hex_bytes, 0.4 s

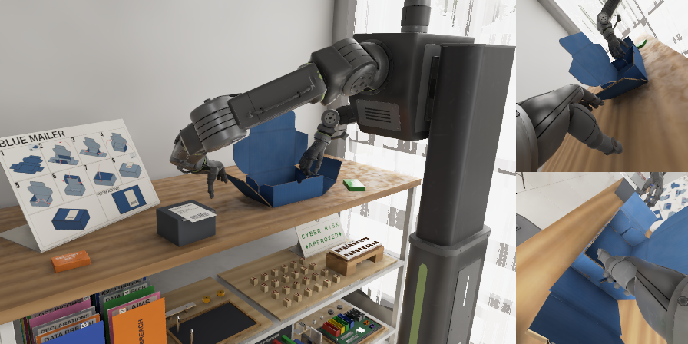R 226 425 1496, 18 98 12, -81 21 -54, 0, tips 54 80 67, 20 69 88, 4 71 94, -11 66 89, -26 58 77. L -111 398 1228, 15 94 31, -40 34 -85, 70, tips 13 2 105, 17 -79 107, 3 -81 105, -11 -82 102, -23 -81 89. Base. Camera 487, 1 27 96, 100 -2 0

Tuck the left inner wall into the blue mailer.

800800800800800800FFF8008008008027E67F88008008008008008008008008009056148C79818087F729B7F47FF80180B7F27F9800800800800800800800800800800800800
